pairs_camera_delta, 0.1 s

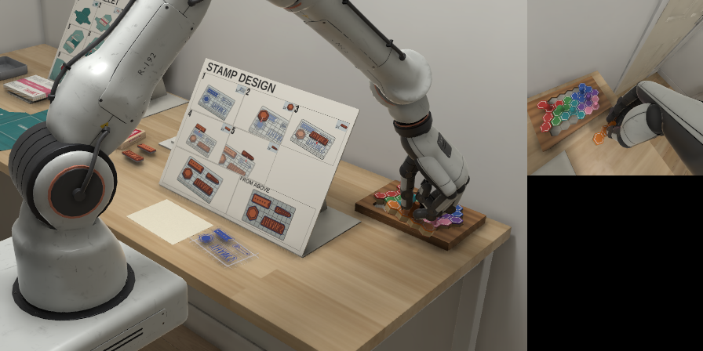R 287 55 1433, -26 69 68, 93 38 -3, 4, tips 21 53 176, 34 79 178, 8 78 178, -14 59 86, -31 57 78. Base. Camera 802, 2 -89 -46

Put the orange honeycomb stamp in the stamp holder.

position x=+12 y=-33 z=+15 rotation rx=-1.4 ry=+1.8 rz=-1.5 grip=-4 thumb thumb_x=+0 thumb_y=+3 thumb_z=-1 index index_x=-1 index_y=-3 index_z=-1 middle middle_x=+0 middle_y=-1 middle_z=-1 ring ring_x=+0 ring_y=+0 ring_z=+0 little little_x=+0 little_y=+0 little_z=+0
